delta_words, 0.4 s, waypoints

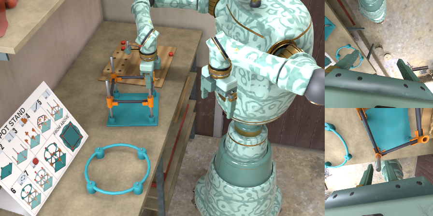R -86 1008 1306, -1 100 0, 17 0 99, 34. L 141 848 978, 0 100 0, 57 0 -82, 110. Base. Camera 1228, -2 66 75, 100 4 0

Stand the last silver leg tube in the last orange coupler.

R left 6 up 40 away 25 tipaway 1 cw 4 tipleft 1 L right 0 B500500500
